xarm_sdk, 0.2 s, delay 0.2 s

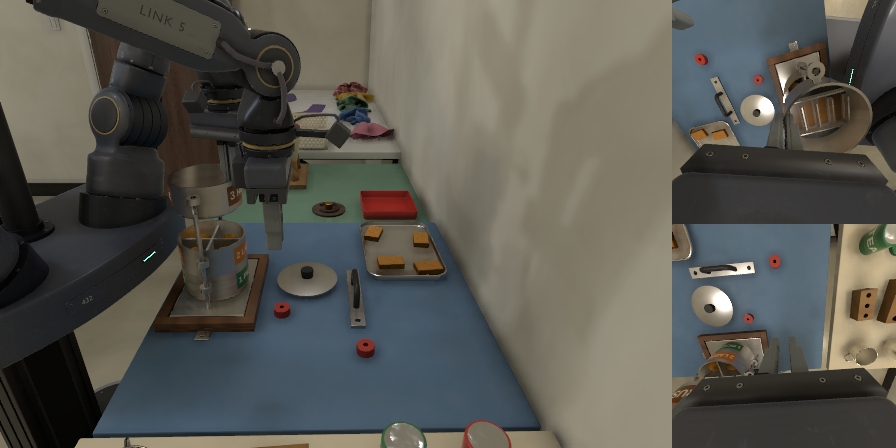R 467 -6 222, 0 0 -100, 34 -94 0, 14. L 336 115 244, 1 0 -100, -100 1 -1, 3. Base. Camera 704 -469 502, -27 85 -45, 95 31 1
right.set_servo_cartesian([467.1, -5.9, 222.3, -179.9, -0.3, 20.1])
right.set_gripper_position(107)
left.set_servo_cartesian([335.7, 115.1, 243.6, -179.6, -0.3, -90.7])
left.set_gripper_position(21)
base.move(0.0, 0.0, 0.0)

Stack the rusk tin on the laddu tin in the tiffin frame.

left.set_servo_cartesian([335.7, 115.5, 239.0, -179.7, -0.3, -90.6])
left.set_gripper_position(0)
base.move(0.0, -0.1, 0.0)
